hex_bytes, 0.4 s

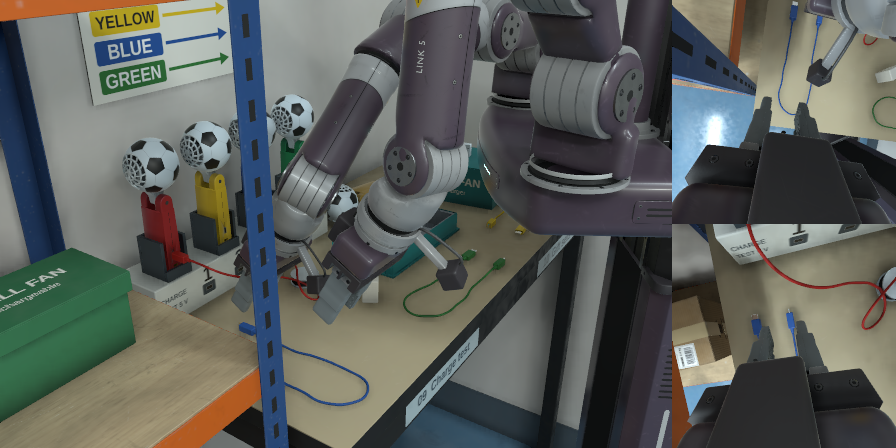R -133 474 817, -42 86 30, 60 1 80, 32. L -7 392 655, -40 87 30, 60 -1 80, 32. Base. Camera 553, -1 41 91, 100 2 0

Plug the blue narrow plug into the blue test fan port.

7B77E484F800800800A97800800800800800800A92800800800
